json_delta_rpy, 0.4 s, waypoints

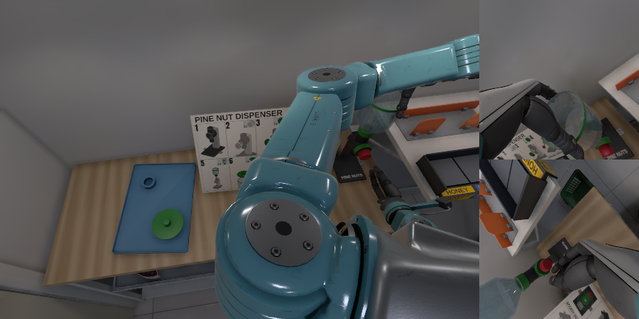R 463 28 189, 85 53 8, 23 -22 -95, 5, tips 15 37 125, 21 57 126, 4 56 125. L 597 78 341, 0 0 -100, -79 -61 0, 96, tips 15 13 123, 21 -107 124, 4 -105 125. Base. Camera -25 243 836, 50 23 -84, 37 -93 -3

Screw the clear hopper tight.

{"right": {"position": {"x": -0.6, "y": 0.7, "z": 0.1}, "rotation": {"roll": -0.1, "pitch": 0.4, "yaw": -0.4}, "thumb": {"thumb_x": 0.1, "thumb_y": 0.0, "thumb_z": 0.2}, "index": {"index_x": 0.1, "index_y": -0.2, "index_z": 0.4}, "middle": {"middle_x": 0.0, "middle_y": 0.9, "middle_z": 0.0}}, "left": {"position": {"x": 0.0, "y": 0.0, "z": -2.0}, "rotation": {"roll": -0.4, "pitch": 0.3, "yaw": -46.4}, "grip": 0.92, "thumb": {"thumb_x": 0.0, "thumb_y": -13.3, "thumb_z": 3.3}, "index": {"index_x": 0.0, "index_y": 7.7, "index_z": 2.2}, "middle": {"middle_x": -0.1, "middle_y": 4.5, "middle_z": 0.9}}, "base": {"forward": 0.4, "left": 0.2, "turn_left": 0.0}}
